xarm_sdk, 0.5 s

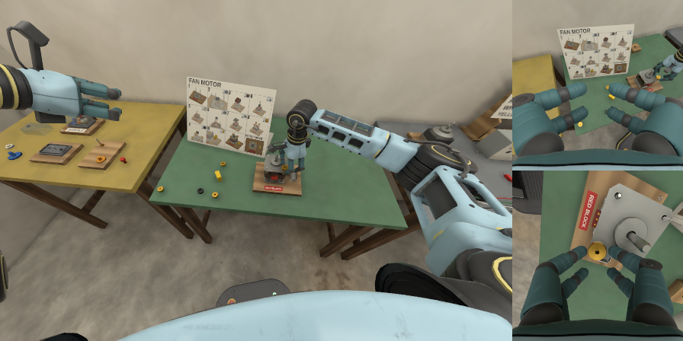R 505 -208 940, 0 -1 -100, 100 8 0, 28, tips 19 -22 131, 19 22 131, -19 22 131, -19 -22 131. L 523 224 1237, 67 -47 -57, -58 -82 0, 24, tips 19 20 109, 19 -20 109, -19 -20 109, -19 20 109. Base. Camera 128 -13 1441, 60 -10 -79, -17 -99 0
right.set_servo_cartesian([504.7, -207.8, 940.1, -179.9, 0.3, 94.7])
right.set_gripper_position(212)
right.move_thumb(18.6, -21.8, 131.2)
right.move_index(18.6, 22.2, 131.0)
right.move_middle(-18.6, 22.1, 131.2)
right.move_ring(-18.6, -22.0, 131.1)
left.set_servo_cartesian([523.5, 224.0, 1237.3, 179.9, -55.2, -35.2])
left.set_gripper_position(182)
left.move_thumb(18.6, 20.2, 109.0)
left.move_index(18.6, -19.9, 109.2)
left.move_middle(-18.6, -20.4, 108.9)
left.move_ring(-18.6, 20.5, 108.8)
base.move(0.0, 0.0, 0.0)

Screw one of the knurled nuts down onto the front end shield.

right.set_servo_cartesian([499.4, -205.5, 939.4, -179.9, 0.3, 77.8])
right.set_gripper_position(26)
right.move_thumb(18.5, -3.9, 124.1)
right.move_index(18.6, -4.3, 120.3)
right.move_middle(-18.6, -4.2, 121.1)
right.move_ring(-18.6, 3.9, 121.0)
left.set_servo_cartesian([523.2, 224.6, 1237.3, 179.8, -55.1, -35.1])
left.move_thumb(18.6, 20.4, 108.9)
left.move_index(18.6, -20.0, 109.1)
left.move_middle(-18.6, -20.1, 108.7)
left.move_ring(-18.6, 20.5, 108.7)
base.move(0.2, -0.1, 0.0)
